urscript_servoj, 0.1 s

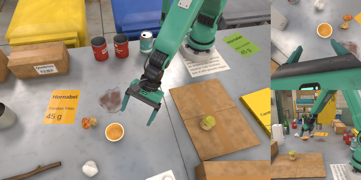R joints 2 25 113 9 171, 541 -18 103, 55 -2 -83, 9 -99 8, 98. Camera 771 146 681, -45 -33 -83, -58 82 -1
servoj([0.0338, 0.4312, 1.9636, 0.1628, 2.9871])
rq_move(29)

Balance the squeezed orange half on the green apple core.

servoj([0.0863, 0.5252, 1.8516, 0.1686, 2.9860])
